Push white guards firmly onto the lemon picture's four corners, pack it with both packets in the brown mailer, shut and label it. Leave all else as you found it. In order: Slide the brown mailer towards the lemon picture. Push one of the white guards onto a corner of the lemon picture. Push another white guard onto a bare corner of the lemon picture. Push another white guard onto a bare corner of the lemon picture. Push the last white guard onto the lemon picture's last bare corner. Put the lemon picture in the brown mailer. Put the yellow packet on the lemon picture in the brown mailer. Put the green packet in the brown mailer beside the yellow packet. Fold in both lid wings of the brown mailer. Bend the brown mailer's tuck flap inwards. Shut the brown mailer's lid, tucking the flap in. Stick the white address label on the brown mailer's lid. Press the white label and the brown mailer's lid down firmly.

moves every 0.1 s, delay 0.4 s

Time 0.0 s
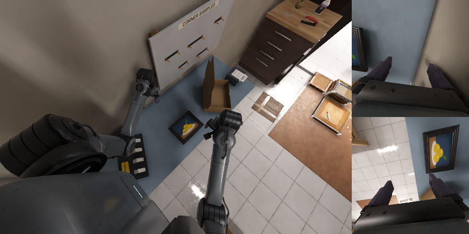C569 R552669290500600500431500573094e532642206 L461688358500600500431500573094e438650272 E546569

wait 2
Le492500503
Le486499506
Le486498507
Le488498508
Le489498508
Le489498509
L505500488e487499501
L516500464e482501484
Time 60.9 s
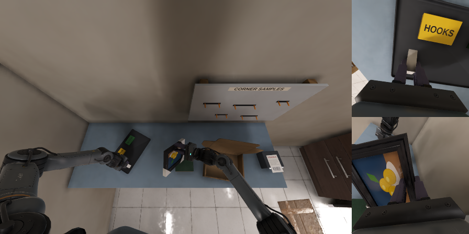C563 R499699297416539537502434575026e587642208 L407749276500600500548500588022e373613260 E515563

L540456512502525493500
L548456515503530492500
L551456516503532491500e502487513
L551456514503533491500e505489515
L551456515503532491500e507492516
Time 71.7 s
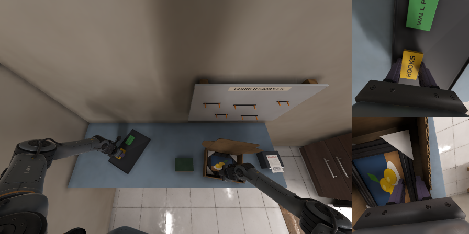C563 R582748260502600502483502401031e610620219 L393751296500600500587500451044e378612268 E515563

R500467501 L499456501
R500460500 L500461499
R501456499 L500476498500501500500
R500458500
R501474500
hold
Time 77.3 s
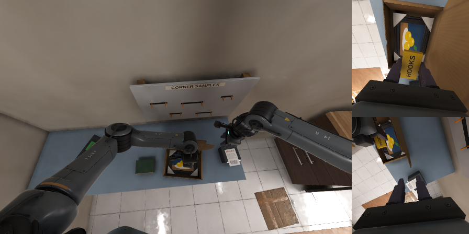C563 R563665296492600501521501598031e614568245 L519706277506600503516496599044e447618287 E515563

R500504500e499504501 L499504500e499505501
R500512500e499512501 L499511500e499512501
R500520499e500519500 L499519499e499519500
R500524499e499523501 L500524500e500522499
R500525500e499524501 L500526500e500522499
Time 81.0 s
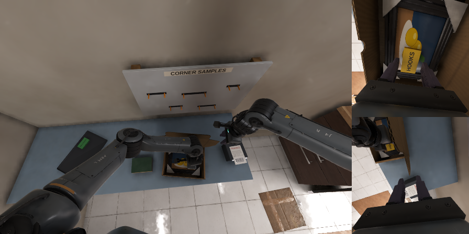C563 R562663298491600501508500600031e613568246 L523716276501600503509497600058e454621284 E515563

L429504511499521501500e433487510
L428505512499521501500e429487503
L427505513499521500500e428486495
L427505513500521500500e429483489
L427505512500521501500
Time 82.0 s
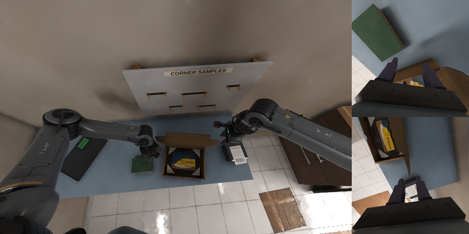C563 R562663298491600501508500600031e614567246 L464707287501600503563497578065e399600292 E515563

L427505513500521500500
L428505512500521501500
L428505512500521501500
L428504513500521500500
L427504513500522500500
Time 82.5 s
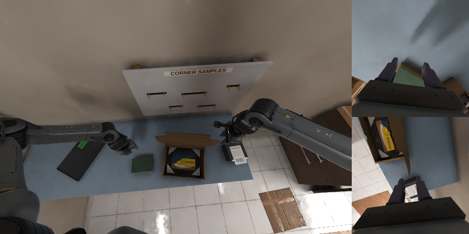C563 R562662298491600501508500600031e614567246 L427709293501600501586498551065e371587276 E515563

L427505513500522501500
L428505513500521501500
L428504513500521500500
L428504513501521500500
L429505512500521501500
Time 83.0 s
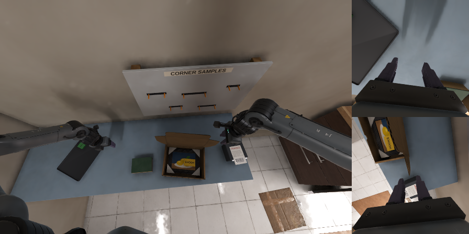C563 R562663298491600501508500600031e614568246 L387712300501600500599499514065e360581263 E515563

L433505512500519501500
L458502509501512501500
L485500503
hold
L501501500500500500500
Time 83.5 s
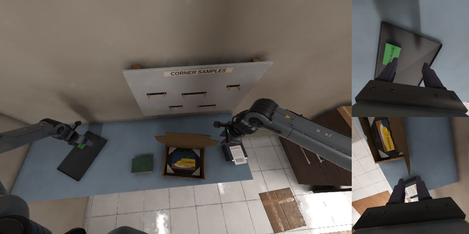C563 R562663298491600501508500600031e614568246 L343715308501600499595499470065e362585265 E515563

hold
L500500500
L500501500
L500507500
L500515499
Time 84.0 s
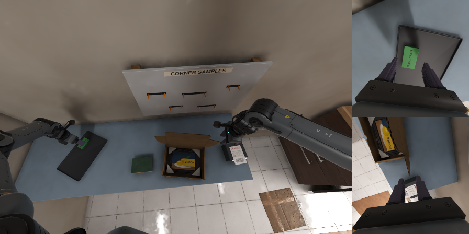C563 R562663298491600501508500600031e613568246 L333715310501600500592499460065e365590267 E515563

L500519499500500501500
L499519499
L499519500
L499518500
L500512500
hold
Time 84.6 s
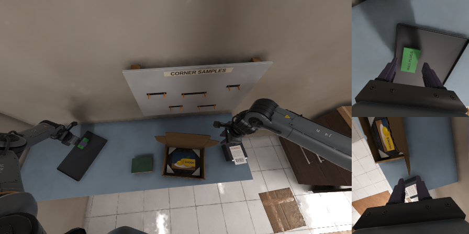C563 R562663298491600501508500600031e613568246 L332722310500600500592500460065e368595268 E515563

hold
L499500500500500500476
hold
hold
hold
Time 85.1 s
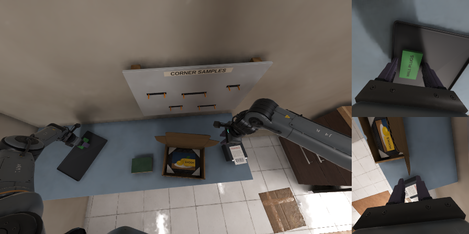C563 R562663298491600501508500600031e613568246 L332728310500600500592500460065e373604269 E515563

hold
hold
hold
hold
L500480501
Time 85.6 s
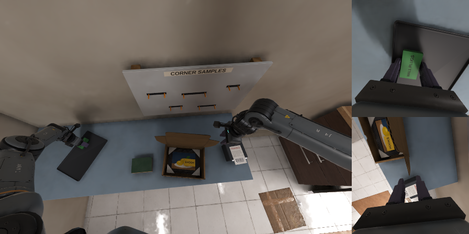C563 R562663298491600501508500600031e613568246 L332728309500600500592500460045e373604269 E515563

L503463500500499500500
L514461497500495500500
L534473492499490499500
L555485489499483499500
L568493488499478499500
L574496487499477499500
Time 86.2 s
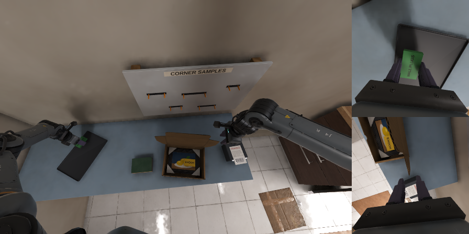C563 R562663298491600501508500600031e614568246 L333718310499600500592501461044e367594268 E515563

L576496487499477498500
L575496487500477498500
L575497486500476499500e506502510
L575497486499476499500
L575496487499476499500
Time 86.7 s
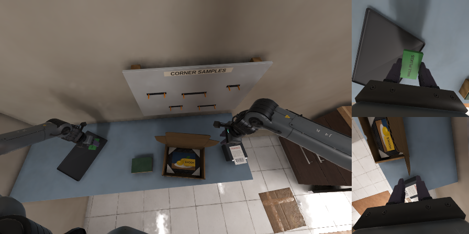C563 R562663298491600501508500600031e613568246 L366711303501600499600499496044e358581260 E515563

L574496486499476499500
L574497486499476499500e523516527
L574497487499476499500e529518530
L574496488500476499500e535522530
L574496486500476499500e541523530
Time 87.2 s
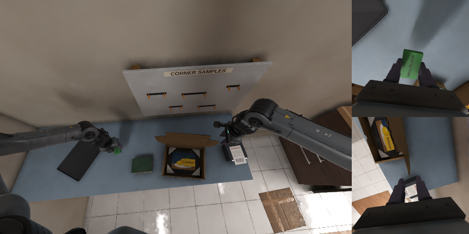C563 R562663298491600501508500600031e613568246 L403709297502600500593498536044e362584266 E515563

L574496486499476498500e547524529
L574496487499476499500
L574496487499476499500
L574496487499476499500
L574497487500476499500e568522513
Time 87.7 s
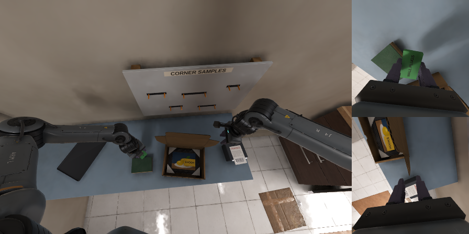C563 R562663298491600501508500600031e613568246 L448707288505600501565496576044e380595282 E515563

L574496487500476499500
L569496487500478499500
L542497491499486500500
L514499497
hold
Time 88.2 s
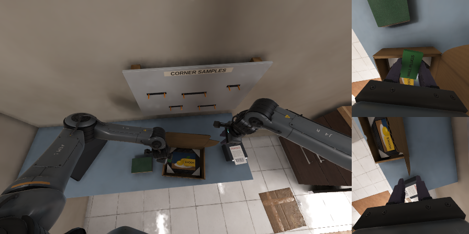C563 R562662298491600501508500600031e613567246 L489705281506600502525496597044e413609292 E515563

hold
hold
hold
hold
L499500500
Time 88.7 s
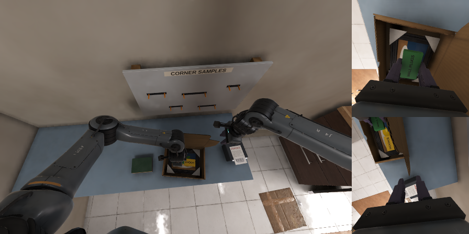C563 R562662298491600501508500600031e614567246 L504704278506600502508497600044e432613292 E515563

L499500500
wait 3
L500516500501500503500
L500533500502500505500
L501539499502501504500
L500537500
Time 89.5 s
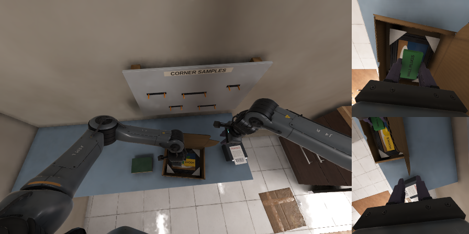C563 R562662298491600501508500600031e613567246 L504704278506600502508497600044e431613292 E515563

L499528501500500500500e505508494
L500517500500500499514
L500507501
L499502500500500500500
hold
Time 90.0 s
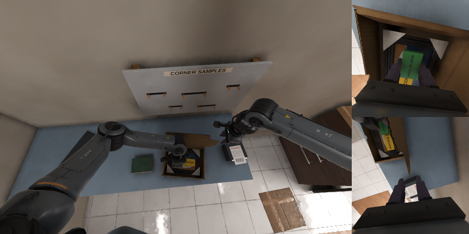C563 R562662298491600501508500600031e613567246 L504717278500600504509496599044e437620288 E515563

hold
hold
L500500500
hold
hold
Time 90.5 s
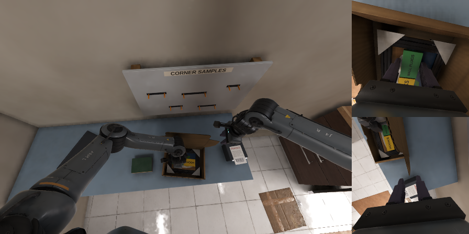C563 R562662298491600501508500600031e613567246 L504724278501600504509496599058e438621287 E515563

hold
hold
L501500499
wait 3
R491499500 L500483500
R484499500500501500500 L498466501500500500472
R487499500 L490459505500505500500
L482459508500510500500
R500500500 L473458511500515500500e471467519
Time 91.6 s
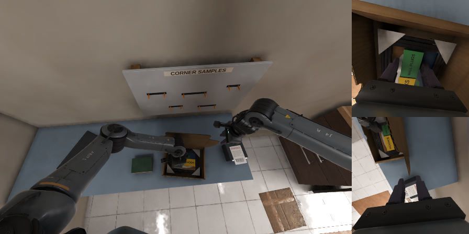C563 R562662298491600501508500600031e613567246 L504724278501600504509496599058e438621287 E515563

L464456514500519500500e466456521
L461455516501521500500e462452518
L461456515500521500500e461451512
L463458514500521500500e459455505
L465460514500522500500
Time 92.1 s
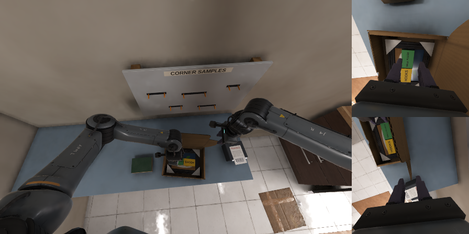C563 R557662297491600501509500600031e612568248 L497703281502600504523495597036e428610294 E515563

L471466513500521500500
L478471512500522499500e472472493
L484477511501526500500e481471496
L489481511502531500500e486477496
L493486509502536500500e490484496
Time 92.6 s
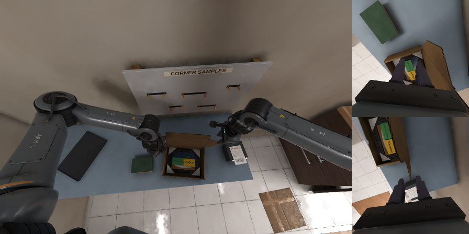C563 R557662298491600501509500600031e612568248 L476679289505600504559494580030e405585299 E515563

L495489508502539501500
L498491509503540501500
L501493509503540500500
L503495507503540500500
L505497507503540500500e504492503
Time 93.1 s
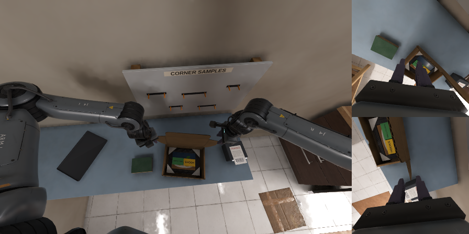C563 R557662298491600501509500600031e612568248 L468667295507600504592492538030e394572296 E515563

L506498507503541501500
L506498507503540501500
L507499506502540500500
L507499507502540500500
L506499507503540500500
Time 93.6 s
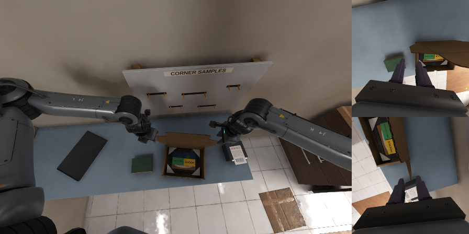C563 R557662298491600501509500600031e612568248 L468663299509600503593493463030e394568296 E515563

L507499506503540500500
L507500506503540501500
L506500506503537501500
L504499504501523500500
L501499502500508500500
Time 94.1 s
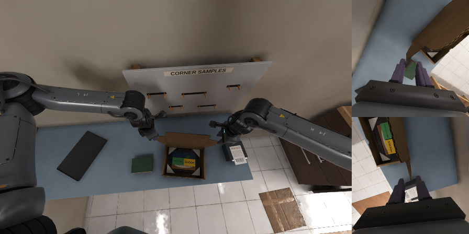C563 R557662298491600501509500600031e612568248 L472662303509600501541497409030e398566298 E515563

hold
hold
R497513501 L499513498
R494525502500499500500 L499525497500499499500
R495527501 L499526497
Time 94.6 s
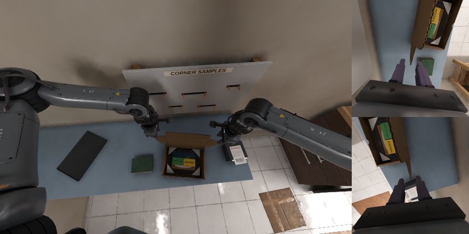C563 R557662298491600501509500600031e612568248 L474662306509600499491500400030e401564300 E515563

R497521501 L501521499
R499512500 L501513500
hold
R500500500
R500500501500500500469 L500499501501500500470
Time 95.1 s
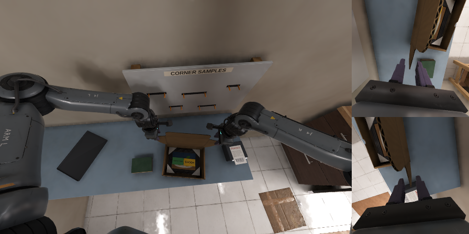C563 R556669298491600501508500600031e609572250 L474669305509600499492500400030e402569300 E515563

hold
L500500500
hold
hold
hold
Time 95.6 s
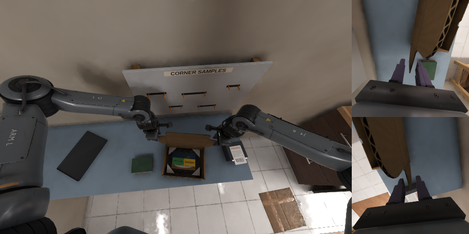C563 R555674298491600501508500600031e609574250 L474674305509600499492500400030e402571300 E515563

hold
hold
R500499497500510500500 L501500496499490500500
R499499493500520500500 L501500493499480501500
R497499490500526500500 L502499490500474501500
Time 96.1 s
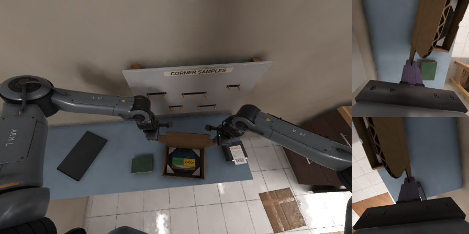C563 R555674298491600501508500600002e609574250 L474674305509600500492501400002e402571300 E515563

R495499490500530500500 L503500489500471501500
R493499490500533500500 L504500488499467501500e506505502
R491499489500536500500 L506500488499463500500e509504503
R490499490500539500500 L509500488499461500500e515506504
R488500491500540501500 L511500489499460501500e518507506
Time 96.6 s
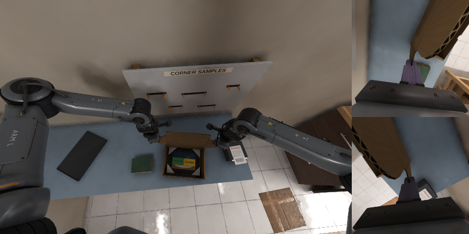C563 R555673295492600504538500592002e611576248 L475673302509600502522500403002e402573300 E515563

R487499493500540501500 L512500491499460500500e521507505
R485500495500539501500e489499511 L513500492499461500500e522506505
R485500498500539500500e486493515 L513500494499461500500e525495507
R486499500500538500500e484489516 L514500497499462500500e530489507
R487499501500534501500e485491514 L513500499500466500500e527489505
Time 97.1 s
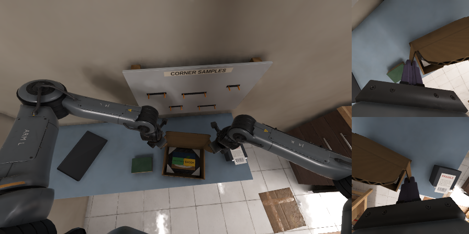C563 R550674290496600508589500545002e611580247 L479674296506600507581500441002e407576301 E515563

R488499502501531500500e485489513 L512500500500469500500e521496504
R490499503501528500500e486493512 L510500501500473499500e515498501
R492499503501523500500e488494509 L509500502500477499500e515492502
R496499502501514500500e493495505 L505500501500486500500e510492502
R499499501501503500522 L501500500500497500500e503498500
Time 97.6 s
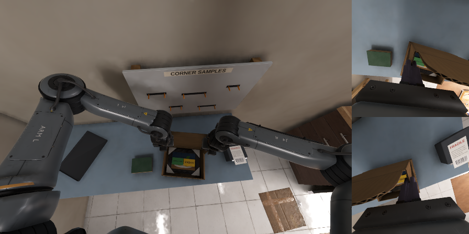C563 R542674289502600508598500478002e603578254 L486674293499600509600500506002e421574305 E515563

R504499499500489500500 L496500499500511500500e494498500
R508499497500477500500 L492500498500522500500e489494500
R511499497500471500500 L490500499500529500500
R512500498500467500500 L488500500500533500500
R513501499500465501500 L487500502500535500500
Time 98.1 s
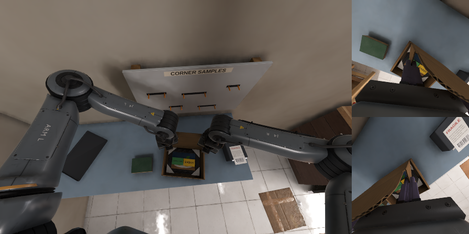C563 R540674290504600508589500455002e598575259 L488674294497600508595500530002e428572305 E515563

R513500501500465501500 L488500503500535500500
R512500502500469500500 L489500504500531500500
R509498502500475500500 L491500503500525500500
R506485500500485500500e505485496 L495500502500515500500e494495498
R503473498500496500506 Le500496500
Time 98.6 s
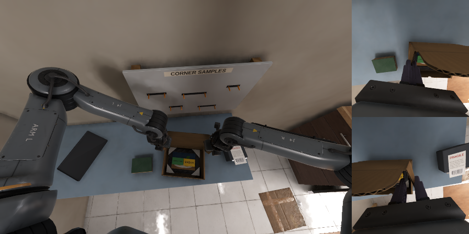C563 R546674289498600509599501513024e605572254 L482674294503600508596500471002e419569305 E515563

R499469497496511502500
R495472496492523505500
R492475496489531508500
R490476496487537509500
R490478498486539509500
